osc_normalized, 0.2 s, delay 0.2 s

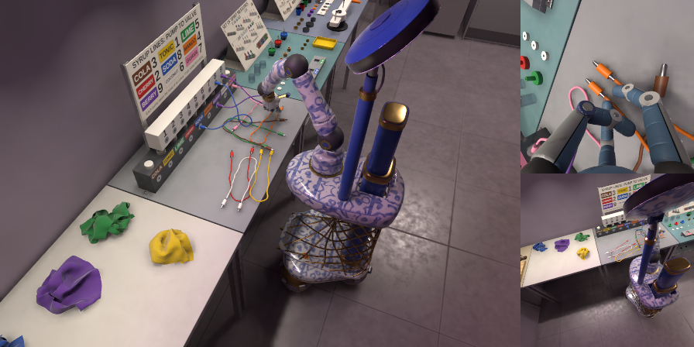R 428 -302 889, -1 -54 -84, -2 84 -54, 26, tips 0 28 102, 15 9 146, -15 8 146. Base. Camera -143 1226 2169, 27 -62 -74, -92 -39 -1

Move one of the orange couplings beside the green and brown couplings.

[0.037, -0.003, -0.002, 0.000, 0.000, 0.000, 0.64, 0.000, 0.000, 0.000, 0.000, 0.000, 0.000, 0.000, 0.000, 0.000, 0.000, 0.000, 0.000]
